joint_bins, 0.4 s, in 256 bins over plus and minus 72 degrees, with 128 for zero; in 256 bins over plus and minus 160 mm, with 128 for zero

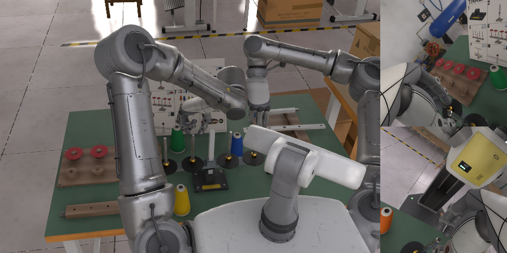R joints 101 47 -77 87 142 -104 -104, 559 -118 251, 1 0 -100, -99 15 -1, 22, tips 15 32 134, 25 70 136, 7 70 135, -11 43 72. L joints 136 39 -116 121 108 -82 152, 550 91 256, 0 1 -100, -45 -89 -1, 22, tips 15 -32 134, 26 -70 135, 7 -70 135, -11 -43 71. Torso joints 559. Base. Camera -358 210 1028, 76 -9 -64, -12 -99 -1

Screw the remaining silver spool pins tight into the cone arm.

124 127 128 131 125 131 128 34 128 130 128 128 124 128 128 125 128 128 128 128 124 126 126 130 123 131 133 35 128 125 128 128 131 128 128 131 128 128 128 129 128 128 128 128
